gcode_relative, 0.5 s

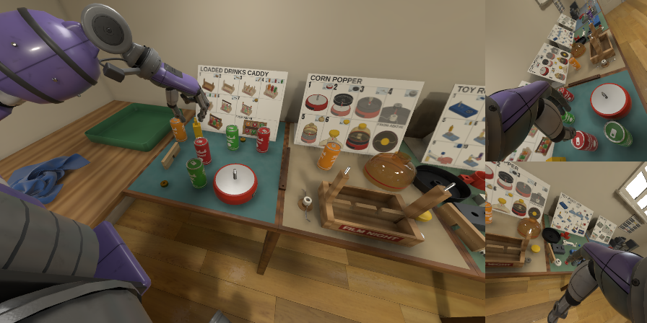R 449 -320 268, 0 0 -100, 98 -17 0, 96, tips 15 -12 123, 21 106 124, 4 106 125, -13 107 122. L 400 422 247, 9 12 -99, -82 57 0, 32, tips 15 -23 124, 24 -71 126, 6 -71 125, -10 -40 66. Base. Head 38 45. Camera 166 51 479, 56 44 -70, 62 -78 0

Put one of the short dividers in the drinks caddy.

T2 G91 G1 X-38.6 Y103.1 Z-31.7 A1.4 B-0.9 C-12.3 S32.0
